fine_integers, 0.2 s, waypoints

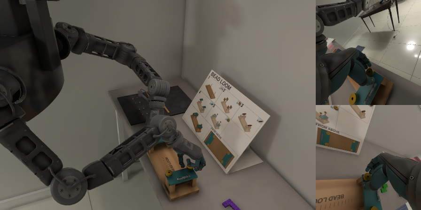R 613 -60 97, 0 0 -100, 100 -3 0, 36, tips 15 21 124, 24 72 125, 7 72 125, -10 40 66. L 440 72 98, -1 2 -100, 3 100 2, 36, tips 15 -21 124, 24 -72 125, 7 -72 125, -10 -40 66. Base. Camera 586 -791 866, -11 82 -56, 99 14 0
61274,-6024,9693,22556,21828,-6,3584,1501,2118,12435,2371,7212,12493,670,7192,12524,-1016,4026,6562,44019,7163,9839,-524,-31353,-292,3590,1507,-2109,12429,2406,-7210,12501,670,-7187,12514,-962,-3985,6571,0,0,0

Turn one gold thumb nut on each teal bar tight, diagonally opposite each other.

61374,-6008,9793,17297,26192,3,3573,1507,2128,12437,2373,7260,12491,671,7185,12528,-1018,4026,6573,44026,7044,9839,6135,-30727,-132,3587,1493,-2122,12428,2414,-7206,12577,683,-7233,12522,-964,-3974,6546,7,3,0
